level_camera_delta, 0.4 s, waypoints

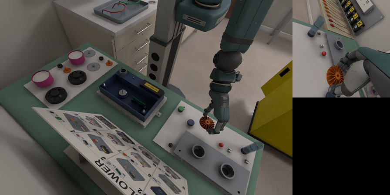R 273 480 236, -10 99 -1, 6 -1 -100, 51, tips 15 13 124, 24 79 126, 7 79 125. Base. Camera 563, 5 81 58, 100 -6 0

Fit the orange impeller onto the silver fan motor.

R420474537500519500485t500511499i499495500m500494499 B500500500
